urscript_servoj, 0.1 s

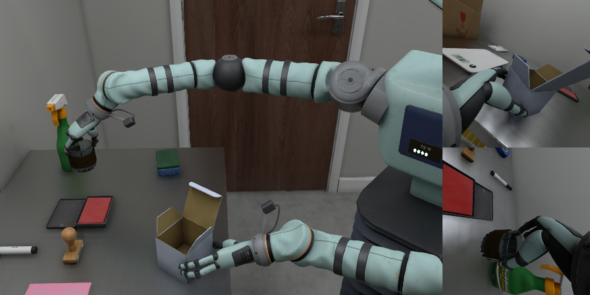R joints 52 85 -41 44 98 -52 -14, 537 -750 123, -4 -41 -91, 99 -11 1, 40, tips 13 3 105, 13 74 106, 5 38 53. L joints 74 -4 -72 60 -1 -34 159, 515 -308 48, 2 -93 -38, -100 -2 0, 81, tips 4 -13 107, 18 -111 89, 3 -110 91. Torso joints 191. Camera 950 167 687, -61 -60 -52, -69 72 -1
servoj([0.9128, 1.4752, -0.7097, 0.7651, 1.7175, -0.9108, -0.2382]) # right
rq_move(127) # right
set_thumb([0.013, 0.003, 0.105]) # right
set_index([0.013, 0.074, 0.106]) # right
set_middle([0.005, 0.038, 0.053]) # right
servoj([1.2829, -0.0643, -1.2635, 1.0533, -0.0200, -0.5857, 2.7666]) # left
rq_move(0) # left
set_thumb([0.004, -0.013, 0.107]) # left
set_index([0.018, -0.111, 0.089]) # left
set_middle([0.003, -0.110, 0.091]) # left
set_torso([0.191])

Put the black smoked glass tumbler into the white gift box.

servoj([0.8549, 1.5632, -0.6300, 0.9112, 1.9009, -1.0113, -0.2993]) # right
rq_move(176) # right
set_thumb([0.014, 0.020, 0.104]) # right
set_index([0.014, 0.057, 0.105]) # right
servoj([1.2831, -0.0638, -1.2635, 1.0537, -0.0190, -0.5860, 2.7663]) # left
rq_move(39) # left
set_thumb([0.004, -0.021, 0.107]) # left
set_index([0.018, -0.110, 0.090]) # left
